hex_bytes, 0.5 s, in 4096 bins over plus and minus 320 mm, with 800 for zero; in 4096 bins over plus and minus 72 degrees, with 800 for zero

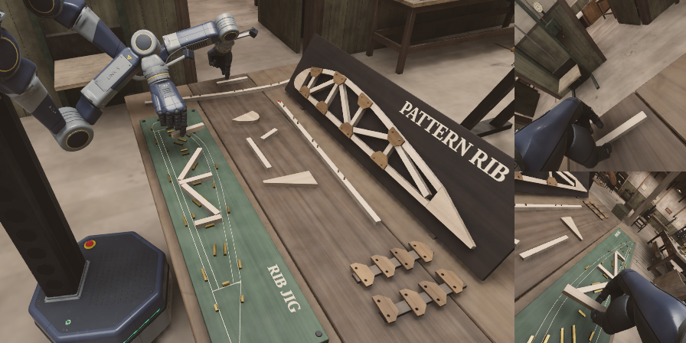R -225 571 902, 1 100 0, 51 0 -86, 2, tips 15 34 124, 16 57 125, 7 45 63, -10 42 56, -22 41 51. L -134 615 1365, 0 100 0, 36 0 -93, 16, tips 15 -25 124, 15 -69 126, 6 -44 74, -10 -40 66, -21 -39 59. Base. Camera 659, -1 62 78, 100 2 0

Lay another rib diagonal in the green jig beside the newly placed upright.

7B58027FD8027FD8A8FFF800800800800800800800800800800800800800800800800800800800800800D33800800800800800800800800800800800800800800800800800800
